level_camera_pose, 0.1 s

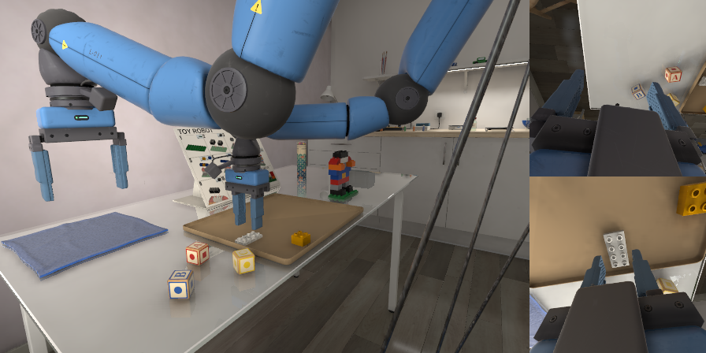R -44 226 639, 0 100 0, 78 0 -62, 41. L -289 94 453, 0 100 0, 71 0 70, 94. Base. Camera 276, 0 19 98, 100 3 0
R489556410500600500578500438041 L428523363500600500571500570094 B500500500

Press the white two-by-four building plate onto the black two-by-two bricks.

R489558410500600500578500438041
